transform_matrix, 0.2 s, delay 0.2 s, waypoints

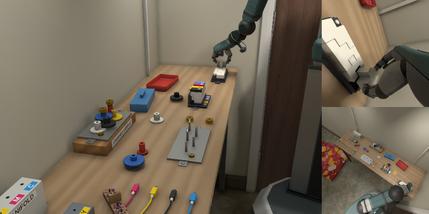R -102 -548 65, -46 -15 -87, 30 -95 0, 27, tips 15 17 124, 15 73 125, 6 45 63. Base. Camera 1371 59 499, -76 -51 -40, -55 84 -3
matrix: 0.835 0.300 -0.462 -0.102 0.261 -0.954 -0.147 -0.548 -0.484 0.002 -0.875 0.065; gripper: 0.027; thumb: 0.015 0.017 0.124; index: 0.015 0.073 0.125; middle: 0.006 0.045 0.063
base: 0.000 0.000 0.000

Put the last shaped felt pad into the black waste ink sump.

matrix: 0.826 0.316 -0.467 -0.101 0.276 -0.949 -0.153 -0.549 -0.492 -0.003 -0.871 0.059; gripper: 0.012; thumb: 0.016 0.023 0.124; index: 0.016 0.067 0.124; middle: 0.006 0.044 0.063
base: 0.000 0.000 -0.001
